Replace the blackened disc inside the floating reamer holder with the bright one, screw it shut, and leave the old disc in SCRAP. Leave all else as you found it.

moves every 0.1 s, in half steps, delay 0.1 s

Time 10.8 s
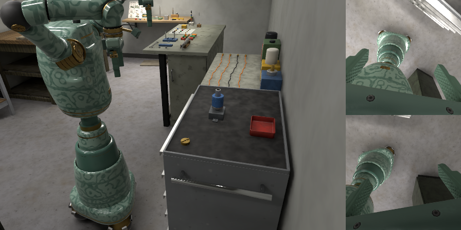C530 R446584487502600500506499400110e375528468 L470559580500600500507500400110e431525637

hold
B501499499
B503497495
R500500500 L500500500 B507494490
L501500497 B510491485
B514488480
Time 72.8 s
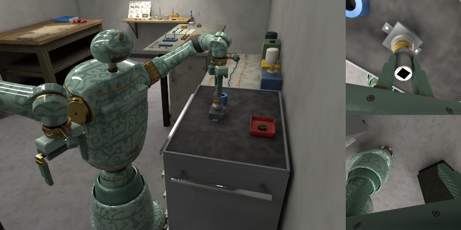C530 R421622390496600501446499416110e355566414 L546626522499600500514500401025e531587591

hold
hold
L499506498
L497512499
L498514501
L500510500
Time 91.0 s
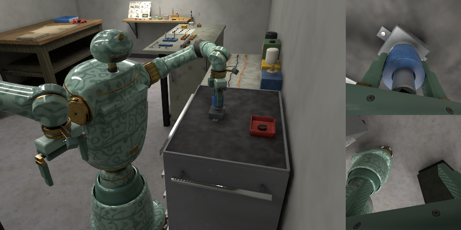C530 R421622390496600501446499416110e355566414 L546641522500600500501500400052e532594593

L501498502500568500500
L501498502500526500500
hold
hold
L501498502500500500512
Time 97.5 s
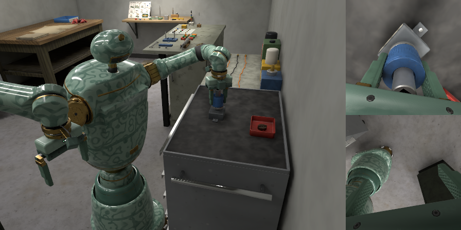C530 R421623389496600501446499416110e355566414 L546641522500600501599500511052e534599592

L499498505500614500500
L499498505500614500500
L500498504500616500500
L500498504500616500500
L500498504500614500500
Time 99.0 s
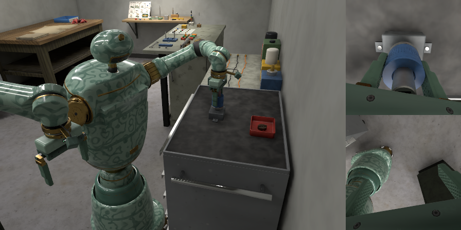C530 R421622390496600501446499416110e355566414 L546641523500600500452500412060e532593593

L500500500
L500500500500492500500
L500500500500456500500
L498498501500416500500
L498498501500394500500
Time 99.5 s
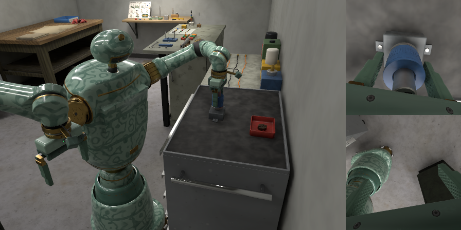C530 R421622390496600501446499416110e355566414 L546641523500600500463500407064e532594593

L498500501500390500500
L500500500500390500500e502504499
L500500500500390500500
L498498501500390500500
L498500501500390500500
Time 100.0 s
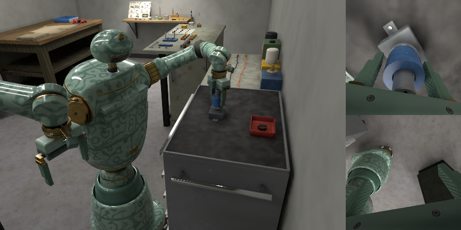C530 R421622390496600501446499416110e355566414 L546641523500600501556501417064e533595593

L500500500500390500500
L500500500500390500500
L500500500500390500500
L498498501500390500500
L498498501500390500500
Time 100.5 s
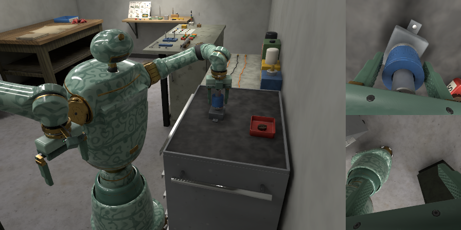C530 R421622390496600501446499416110e355566414 L546641523499600501600501502064e534598592

L498500501499390498500e502506499
L500500500500390500500
L500500500500390500500
L500500500500390500500
L498500501500390500500
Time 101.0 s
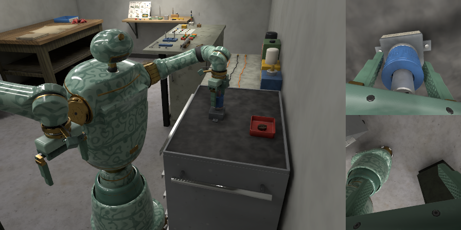C530 R421622390496600501446499416110e355566414 L546641523499600500553500585064e534601592

L498498501500390500500
L498498501500398500500
L500500500500434500500
L500500500
hold
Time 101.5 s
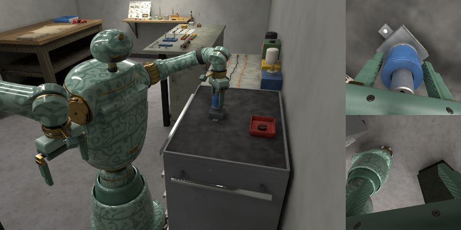C530 R421622390496600501446499416110e355566414 L546641523500600500469500595064e535604592

L498498501500500500460
L498500501500500500460
L500500500500500500460
L498500501500500500490
L498500501500508500490
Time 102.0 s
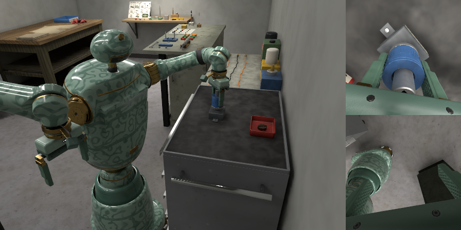C530 R421622390496600501446499416110e355566414 L546641522500600500467500594052e535604591

L498500501500542500490
L499500503500580500500
L499500503500600500500
L499500503500604500500
L498500501500604500500
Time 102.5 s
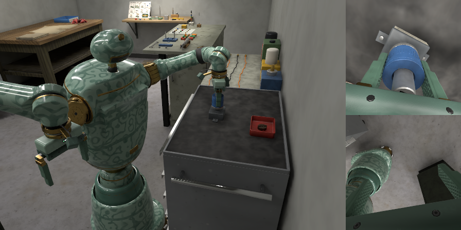C530 R421622390496600501446499416110e355566414 L546641522500600500513500599052e535602592

L498500501500604500500
L498500501500604500500
L498500501500604500500
L498500501500604500500
L498500501500604500500e493484504
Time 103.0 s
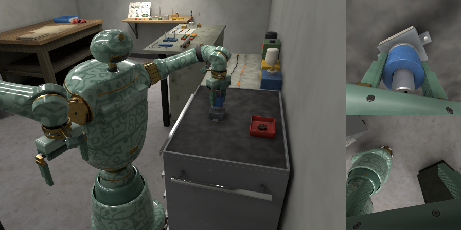C530 R421622390496600501446499416110e355566414 L546641523499600500588500548052e534600592

L498500501500604500500
L498500501500606500500
L498500501500606500500
L498500501500604500500
L498500501500604500500
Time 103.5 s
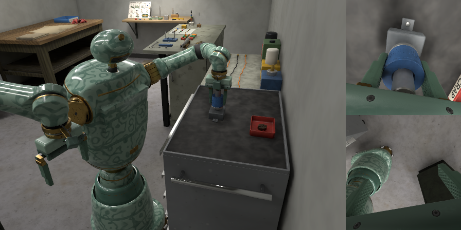C530 R421622390496600501446499416110e355566414 L546641523499600501590501456052e533597592

L498500501499604498500
L498500501500604500500
L498500501500602500500
L498500501500594500500
L498498501500582500500
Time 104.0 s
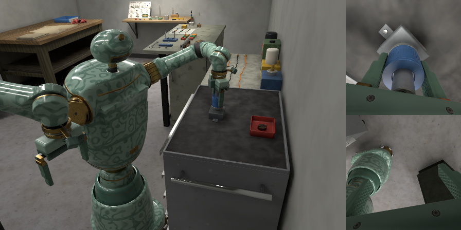C530 R421622390496600501446499416110e355566414 L546641523500600501519501402052e533595593

L498498501500568500500
L498498501500554500500
L497498502500536500500
hold
hold
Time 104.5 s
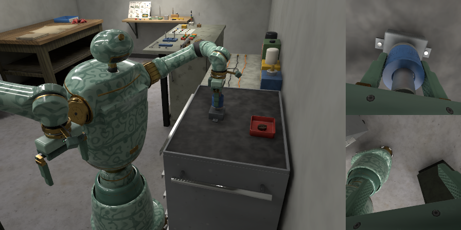C530 R421622390496600501446499416110e355566414 L546641523500600500466500406053e532594593

hold
L498500501500502500513
hold
hold
L501498502
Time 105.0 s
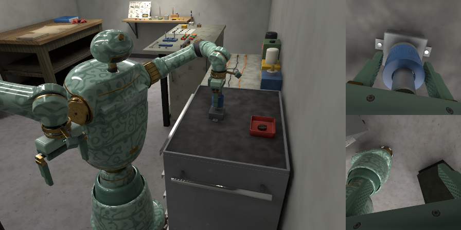C530 R421622390496600501446499416110e355566414 L546641523500600501465500406066e532594593

L501484502
L500462500
L497436499
L497416499
L494408501500492500534
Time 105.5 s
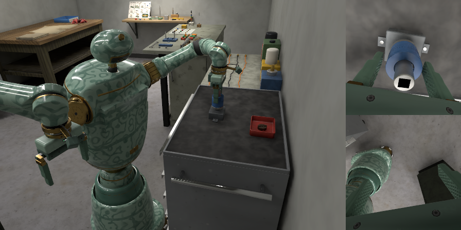C530 R421622390496600501446499416110e355566414 L546634523500600500464500407066e532591592

L487412505500476500500
L472424511500464500500
L458438515500460500500
L453454515500460500500
L463472512500460500500
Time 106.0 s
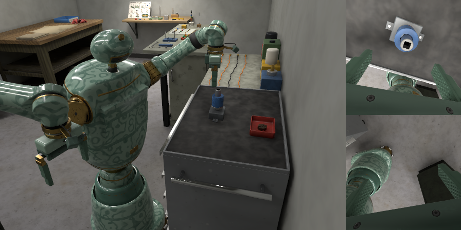C530 R421622390496600501446499416110e355566414 L541613524500600500486500401100e528581591

L479488507501468502500
L492496502
hold
L498500501500500500500
hold
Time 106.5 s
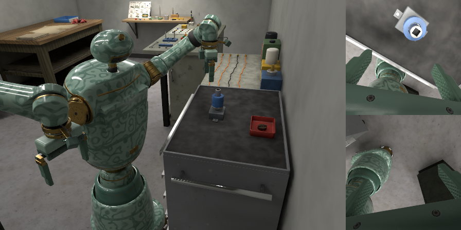C530 R421622390496600501446499416110e355566414 L536609526499600500507500400100e527580592

hold
hold
hold
hold
hold
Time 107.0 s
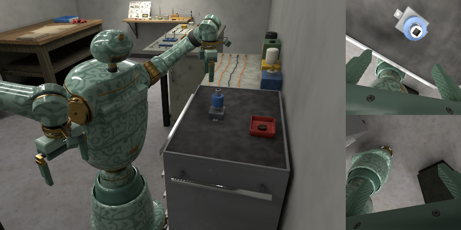C530 R421622390496600501446499416110e355566414 L535610526500600500508500400100e527580593

hold
hold
hold
